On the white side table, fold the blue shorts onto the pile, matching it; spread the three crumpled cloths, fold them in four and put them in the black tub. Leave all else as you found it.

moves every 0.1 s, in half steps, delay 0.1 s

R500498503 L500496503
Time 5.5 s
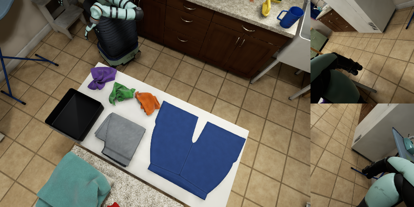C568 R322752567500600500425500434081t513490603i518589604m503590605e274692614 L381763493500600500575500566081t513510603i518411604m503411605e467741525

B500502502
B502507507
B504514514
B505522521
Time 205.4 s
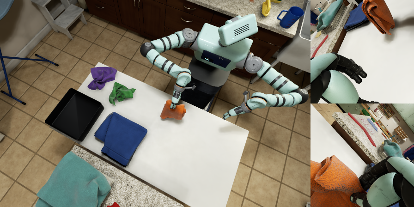C568 R529753347490598480458478412008t513531603i517551606m504552605e489719428 L617758335500600499591500541045t512489604i518432605m504433605e709728357

R443448479489500505500t505535480m500486493
R440452479489500505500
R440456479489500505500
R440460479491500504500
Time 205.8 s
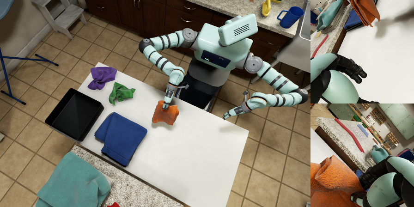C568 R516743342487595473459470414008t513531603i518551606m505552605e487718433 L617758335500600499591500541045t512489604i518432605m504433605e709728357

R442466481491500504500m499485493
R444470484491500504500
R449476485492500503500
R456482487492500503500
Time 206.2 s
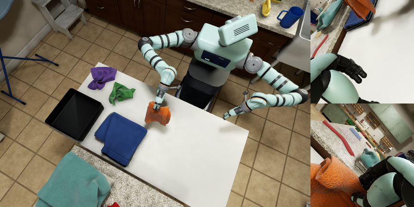C568 R503736336485593468460464416008t512531603i517551606m503552606e486719436 L617758335500600499591500541045t512490604i518432605m504433605e709728357

R474488494
hold
R500496503498502501500
R501496502i499472485
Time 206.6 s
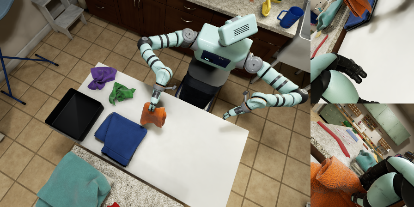C568 R500736336484593466459463417008t512532603i517551606m503553606e485719436 L617758335500600499591500541045t512489604i518432605m504433605e709728357

hold
hold
hold
hold
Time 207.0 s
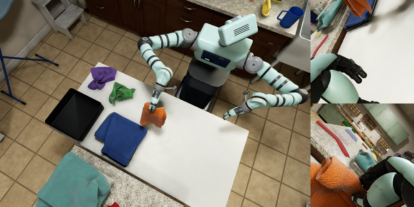C568 R500735336484593466459463417008t512532603i517551606m503553606e485719436 L617758335500600499591500541045t512489604i518432605m504433605e709728357

hold
hold
hold
hold
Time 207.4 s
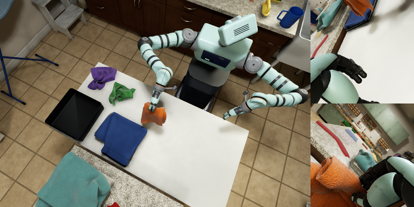C568 R500735336484593466459463417008t512532603i517551606m503553606e485719436 L617758335500600499591500541045t512489604i518432605m504433605e709728357

hold
hold
hold
hold
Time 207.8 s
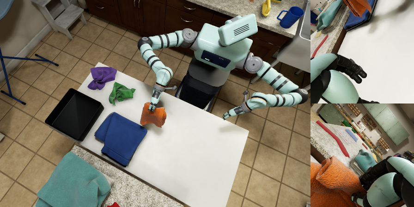C568 R500735336484593466459463417008t512532603i517551606m503553606e485719436 L617758335500600499591500541045t512489604i518432605m504433605e709728357

hold
hold
hold
hold
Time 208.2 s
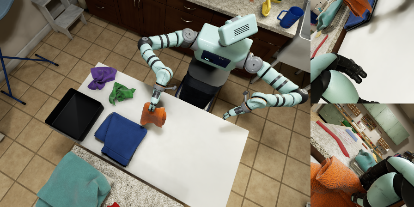C568 R500735336484593466459463417008t512532603i517551606m503553606e485719436 L617758335500600499591500541045t512489604i518432605m504433605e709728357

hold
hold
hold
hold
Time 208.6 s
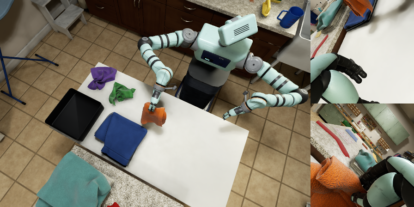C568 R500735336484593466459463417008t512532603i517551606m503553606e485719436 L617758335500600499591500541045t512489604i518432605m504433605e709728357

hold
hold
hold
hold
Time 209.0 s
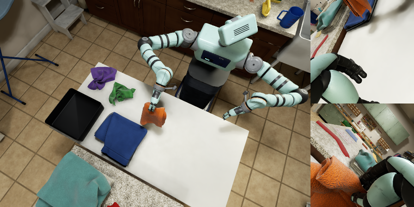C568 R500735336484593466459463417008t512532603i517551606m503553606e485719436 L617758335500600499591500541045t512489604i518432605m504433605e709728357

hold
hold
hold
hold
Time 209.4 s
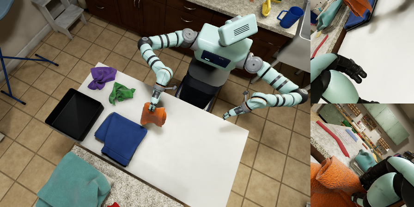C568 R500736336484593466459463417008t512532603i517551606m503553606e485719436 L617758335500600499591500541045t512489604i518432605m504433605e709728357

hold
hold
hold
hold
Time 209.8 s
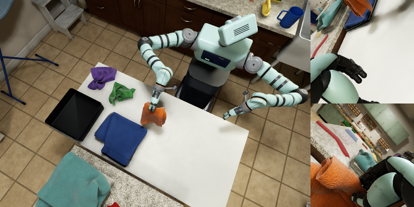C568 R500735336484593466459463417008t512532603i517551606m503553606e485719436 L617758335500600499591500541045t512489604i518432605m504433605e709728357

hold
hold
hold
R502492503 L484498509497500507500
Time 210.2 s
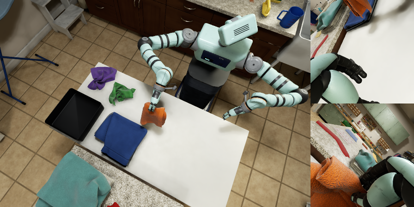C568 R500736336484593466459463417008t512532603i517551606m503553606e485719436 L617758335500600499591500541045t512489604i518432605m504433605e709728357

R502486503 L468502513493498515500
R502482503 L457504516490498520500
R502480503 L451504518489498523500
R505480504 L447504519488498524500
